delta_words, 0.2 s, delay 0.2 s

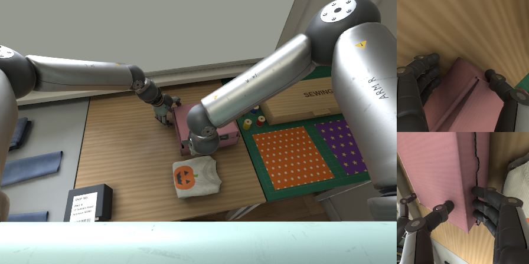R -8 605 353, -11 85 51, 18 52 -84, 29, tips 0 -24 144, 23 23 146, 0 23 146, -23 24 146. L -119 663 527, 26 92 29, 61 -39 69, 74, tips 0 47 145, 23 -45 147, 0 -45 147, -23 -45 147. Base. Head 0 57. Camera 703, 0 84 54, 100 0 0

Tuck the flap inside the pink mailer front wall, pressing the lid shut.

R right 1 down 4 near 5 tipnear 11 tipright 2 open 1t500499500i500501500m500500500r500501500 L near 1 tipaway 0 close 1t500499501i500500500m500500500r500500500 B500500500
